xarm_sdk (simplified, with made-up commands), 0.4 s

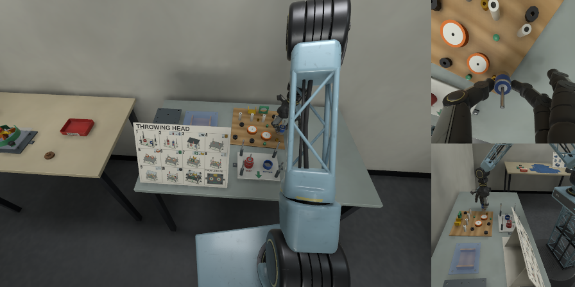R 708 -254 909, 1 0 -100, 24 -97 0, 30, tips 0 -29 175, 30 98 175, 0 25 178, -30 95 176. Base. Camera 15 193 1714, 61 -7 -79, -12 -99 0
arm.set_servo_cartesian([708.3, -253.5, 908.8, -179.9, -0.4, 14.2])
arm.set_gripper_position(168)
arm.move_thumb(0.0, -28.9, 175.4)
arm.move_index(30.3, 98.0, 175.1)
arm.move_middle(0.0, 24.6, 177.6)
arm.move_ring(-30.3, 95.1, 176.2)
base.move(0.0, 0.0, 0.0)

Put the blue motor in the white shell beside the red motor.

arm.set_servo_cartesian([647.6, -212.3, 984.0, -180.2, 0.2, 6.7])
arm.set_gripper_position(85)
arm.move_thumb(0.0, -17.3, 171.7)
arm.move_index(30.3, 95.9, 176.2)
arm.move_middle(0.0, 7.7, 171.7)
arm.move_ring(-30.3, 94.3, 176.7)
